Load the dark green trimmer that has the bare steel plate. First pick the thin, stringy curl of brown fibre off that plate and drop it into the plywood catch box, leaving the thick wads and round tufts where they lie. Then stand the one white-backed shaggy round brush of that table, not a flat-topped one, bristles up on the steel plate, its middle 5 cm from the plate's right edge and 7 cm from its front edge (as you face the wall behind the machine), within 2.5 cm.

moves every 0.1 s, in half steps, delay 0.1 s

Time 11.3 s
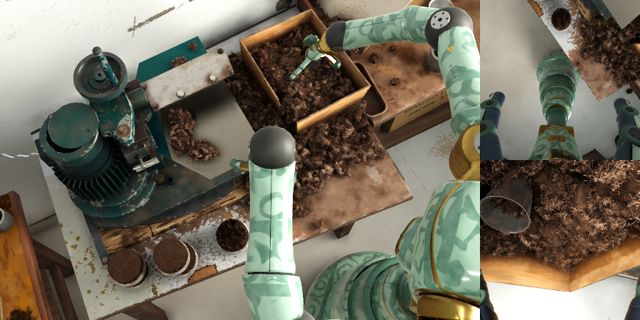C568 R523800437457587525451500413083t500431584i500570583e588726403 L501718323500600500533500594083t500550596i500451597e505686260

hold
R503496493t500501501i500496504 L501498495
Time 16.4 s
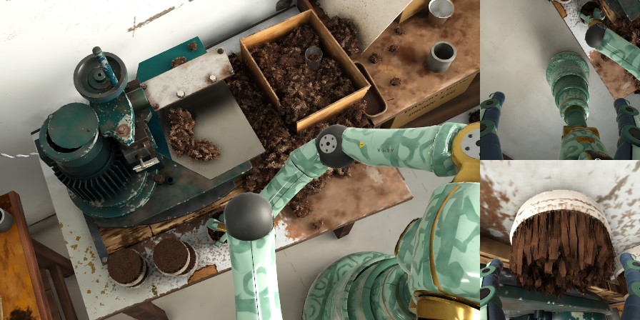C568 R471825336458588520459501409083t500449595i500552595e535752355 L493718299500600500533500594083t500550596i500451597e505690239

Rt500508503i500487504
Rt500513504i500481504
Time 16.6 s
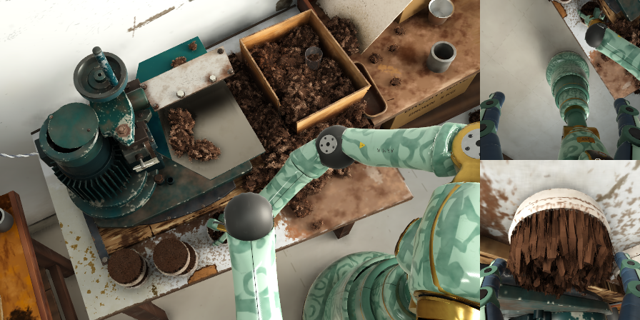C568 R471825336458588520459501409083t500451596i500548597e535752355 L493718299500600500533500594083t500550596i500451597e505690239

R503496501t500517504i500476504
R503484501i500481503
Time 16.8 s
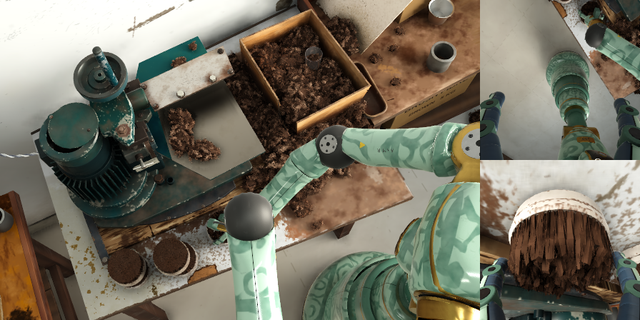C568 R471825336458588520459501409076t500455598i500543598e535752356 L493718299500600500533500594083t500550596i500451597e505690239

R503472498t500515502i500479502
R505460497
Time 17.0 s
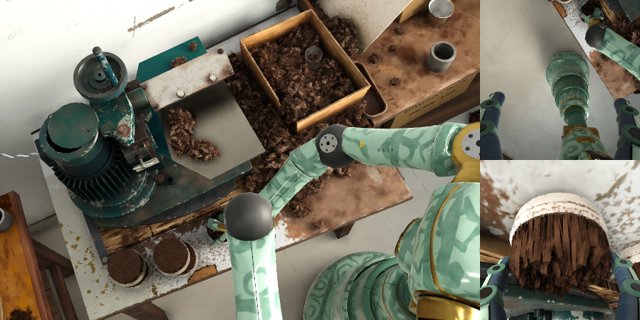C568 R471823336458588520459501409075t500456598i500543598e535751357 L493718299500600500533500594083t500550596i500451597e505690239

R505454497i500478502
R505460497
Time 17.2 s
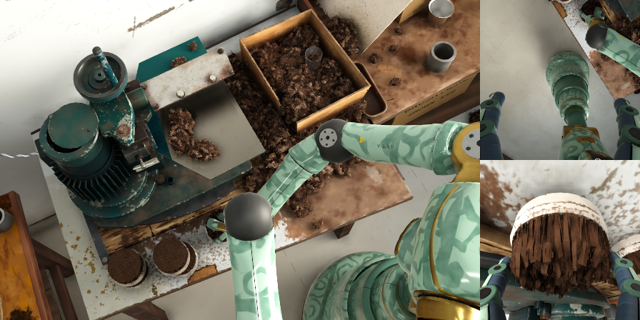C568 R472819336458588520459501409075t500457598i500542598e534748360 L493718299500600500533500594083t500550596i500451597e505690239

R504470500
R504482500
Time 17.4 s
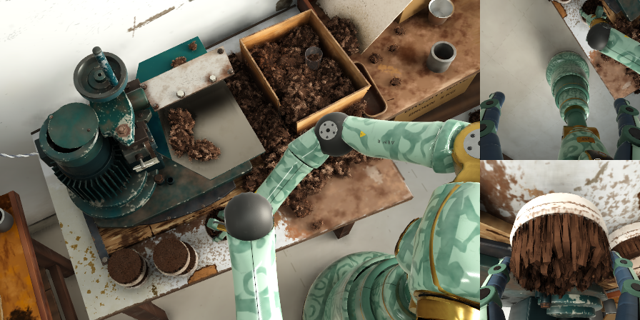C568 R472815335458588520459501409075t500457598i500542598e534746361 L493718299500600500533500594083t500550596i500451597e505690239

hold
hold
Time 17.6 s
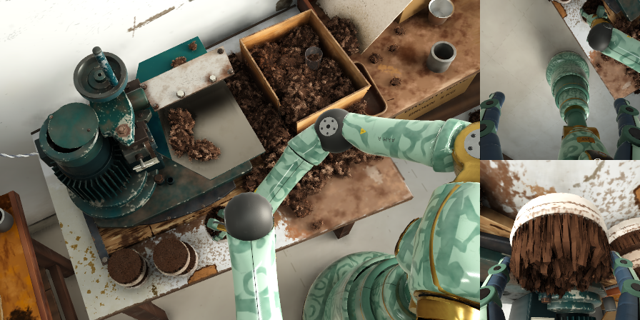C568 R472814335458588520459501409075t500457598i500542598e534746362 L493718299500600500533500594083t500550596i500451597e505690239

hold
R508480502
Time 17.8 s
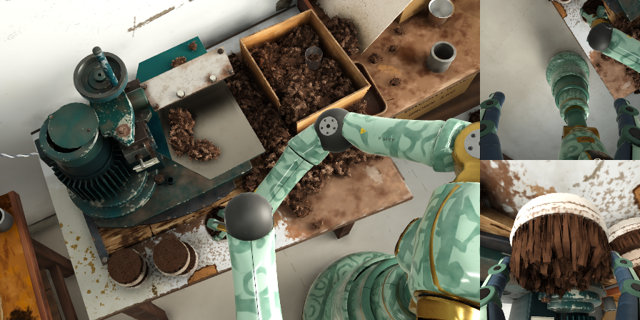C568 R472814335458588520459501409075t500457598i500542598e534746362 L493718299500600500533500594083t500550596i500451597e505690239

R514458503500496500500e501470525
R522436506500494500500e501454537
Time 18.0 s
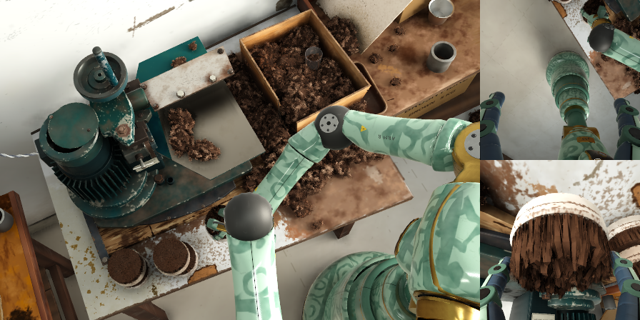C568 R473809335457588519460501408075t500457598i500542598e534743364 L493718299500600500533500594083t500550596i500451597e505690239

R527418507498494501500
R530406508498492501500
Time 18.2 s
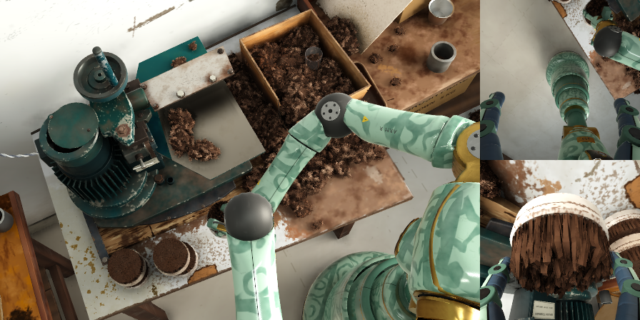C568 R476801336457588518462500408075t500457598i500542598e535737370 L493718299500600500533500594083t500550596i500451597e505690239

R531400509500492500500
R532400511500492500500
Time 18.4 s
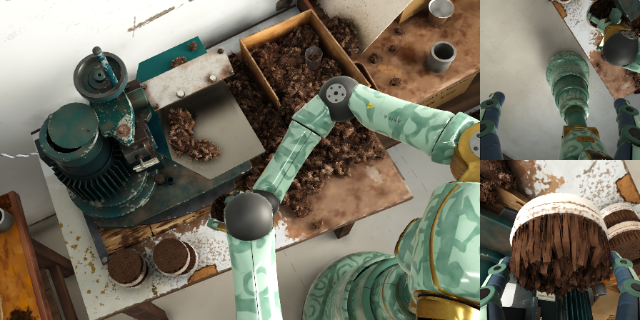C568 R479790337456588517465500406075t500457598i500542598e537731375 L493718299500600500533500594083t500550596i500451597e505690239

R532402514500490500500
R526406529500490500500
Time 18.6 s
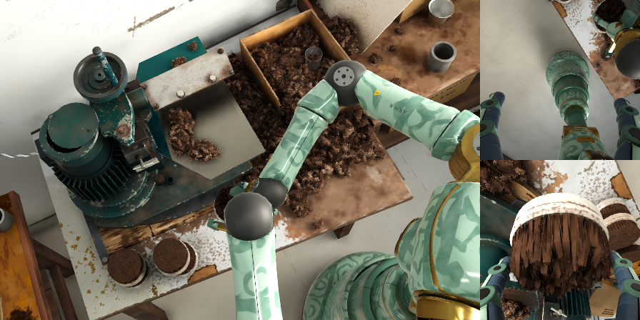C568 R482780339455588515468500405075t500457598i500542598e540725380 L493718299500600500533500594083t500550596i500451597e505690239

R520414549500490500500
R510438571500488500500e547464544
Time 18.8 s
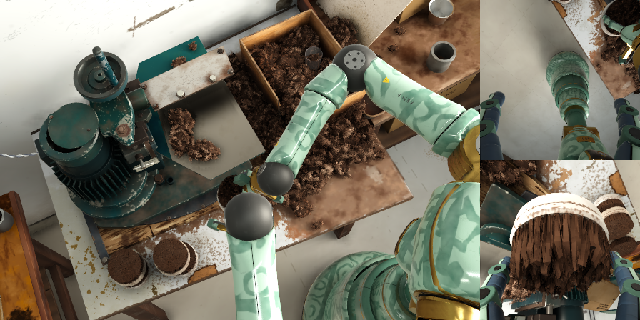C568 R484770344455588513472500404075t500457598i500542598e545720385 L493718299500600500533500594083t500550596i500451597e505690239

R498464590500488500500e551476542 Le501496502
R489484599500490500500
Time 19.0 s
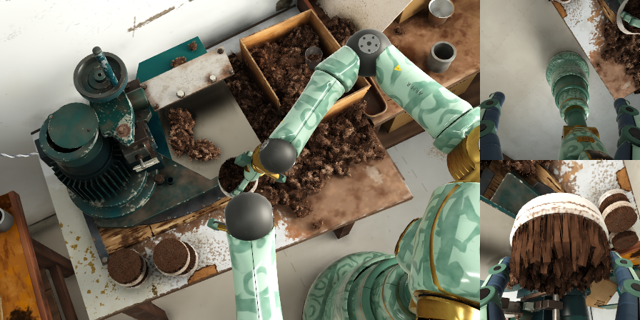C568 R484766353455588511476500403075t500457598i500542598e550717390 L493718299500600500533500594083t500550596i500451597e506690239

R485496600500492500500
R485504593500494500500
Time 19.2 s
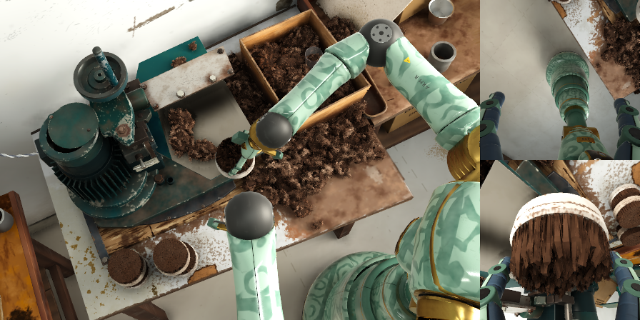C568 R482766364454588509479500402075t500457598i500542598e555717393 L493718299500600500533500594083t500550596i500451597e506690239

R488508582501494502500
R491518559501494502500
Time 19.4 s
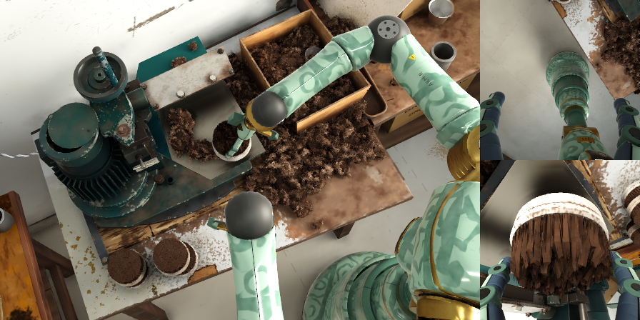C568 R480767373454588508482500402075t500457598i500542598e558719395 L493718299500600500533500594083t500550596i500451597e506690239

R495530535
R500534516
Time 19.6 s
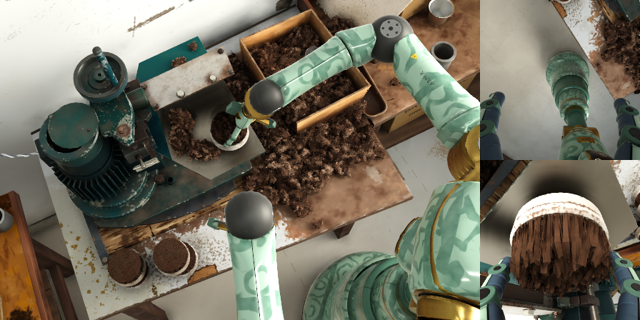C568 R479770378453588508483500401075t500457598i500542598e558720395 L493718299500600500533500594083t500550596i500451597e506690239

R502532503
R502518499
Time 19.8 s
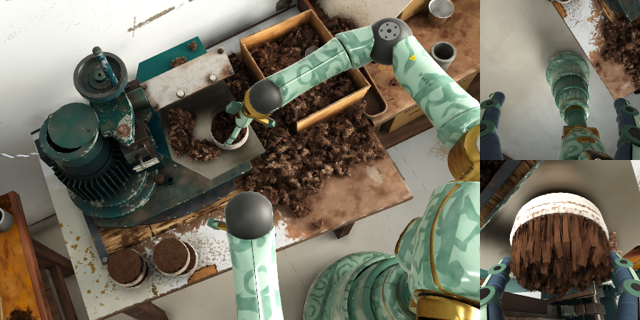C568 R479774379453588508483500401075t500457598i500542598e558722395 L493718299500600500533500594083t500550596i500451597e506690239

hold
hold
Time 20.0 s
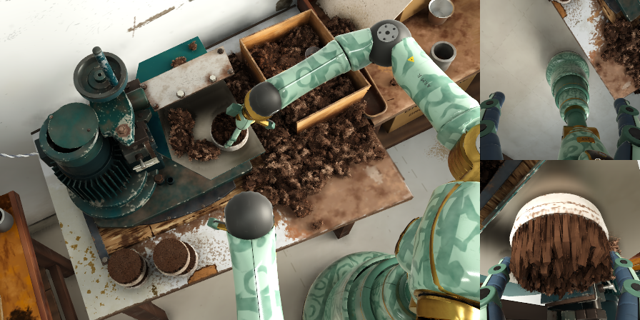C568 R479775378453588508483500401075t500457598i500542598e558723395 L493718299500600500533500594083t500550596i500451597e506690239

Rt500507501i500489502
R502500496t500500501i500500501
R502500496499498498500t500498500i500502500
R503496498t500497500i500504499
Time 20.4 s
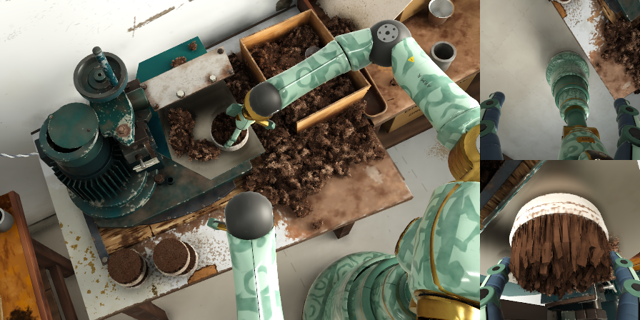C568 R479775378454588508483500401079t500454597i500544598e558723395 L493718299500600500533500594083t500550596i500451597e506690239

R512480497500500500500t500490495i500510495
R523462496t500488493i500514493
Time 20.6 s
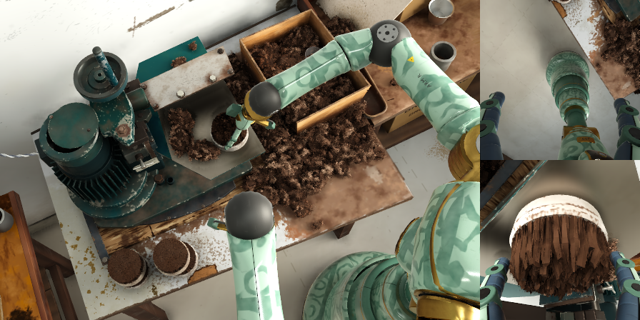C568 R480774378454589507484500401083t500452597i500546598e559722395 L493718299500600500533500594083t500550596i500451597e506690239

R535452493t500491495i500510495e521474511
R548450490
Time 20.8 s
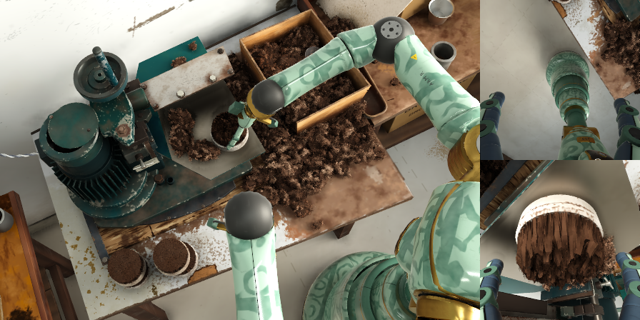C568 R483770378454588507484500401083t500444592i500555594e562719397 L493718299500600500533500594083t500550596i500451597e506690239

R566454486
R581458484
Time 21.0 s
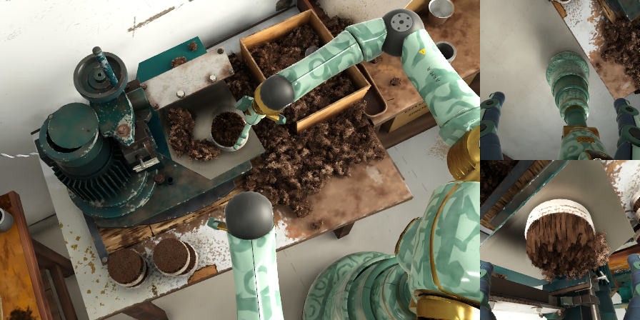C568 R488765377454588507484500401083t500442591i500557592e568717399 L493718299500600500533500594083t500550596i500451597e506690239

R584464485
R578470486
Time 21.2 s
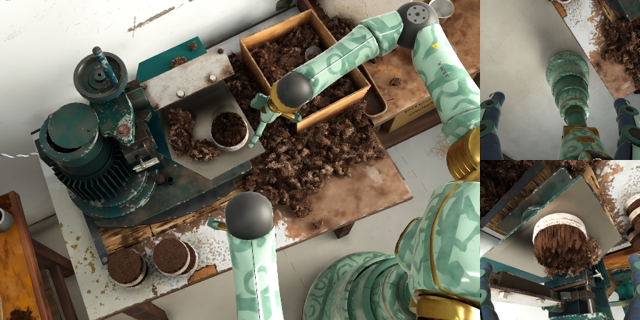C568 R497760375454588507484500401083t500442591i500557592e575716401 L493718299500600500533500594083t500550596i500451597e506690239

R560476487
R542484492
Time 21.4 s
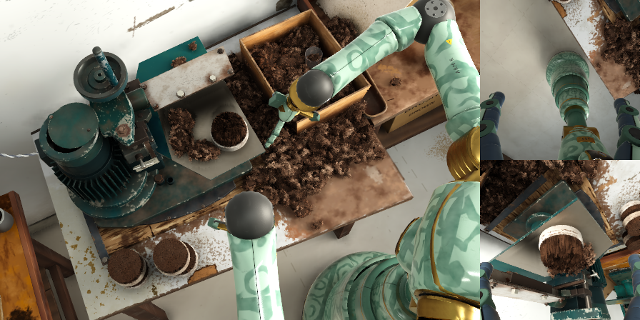C568 R505758374454588507484500401083t500442591i500557592e581716403 L493718299500600500533500594083t500550596i500451597e506690239

R522492494
hold
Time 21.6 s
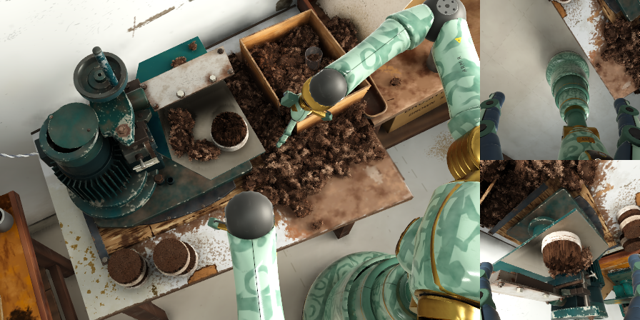C568 R509756373454588507484500401083t500442591i500557592e583716403 L493718299500600500533500594083t500550596i500451597e506690239

hold
R502498499
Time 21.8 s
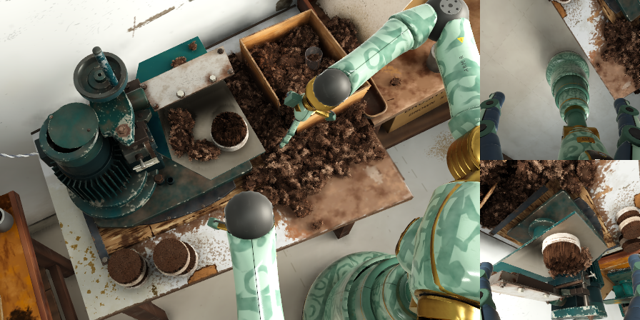C568 R509756373454588507484500401083t500442591i500557592e583716403 L493718299500600500533500594083t500550596i500451597e506690239

hold
hold
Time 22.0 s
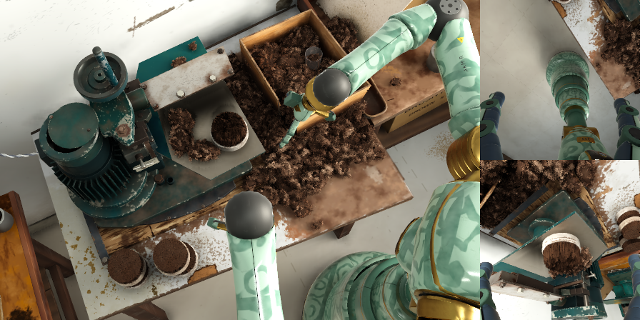C568 R509756373454588507484500401083t500442591i500557592e583716403 L493718299500600500533500594083t500550596i500451597e506690239

hold
hold
